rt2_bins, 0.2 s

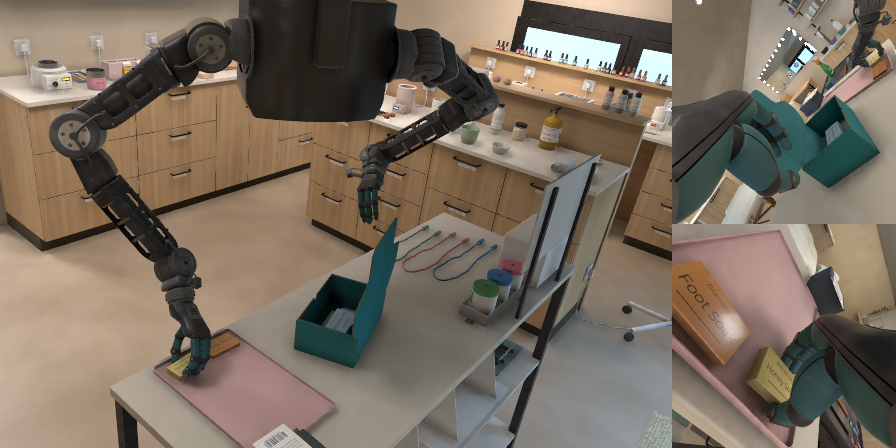R 270 -319 879, 30 -32 -90, 81 58 6, 45, tips 13 18 124, 21 78 125, 4 79 125, -12 78 122. L -49 211 1060, 58 -3 -82, -69 51 -51, 25, tips 15 -27 124, 21 -67 125, 4 -67 125, -13 -68 122. Base. Camera 1311 -389 1770, -84 31 -45, 30 95 11

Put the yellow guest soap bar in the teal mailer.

0 128 128 128 128 128 128 185 128 135 127 128 124 128 128 126 128 128 124 128 128 128 128 128 128 128 188 128 128 128 128 128 128 128 128 128 128 128 128 128 128 128
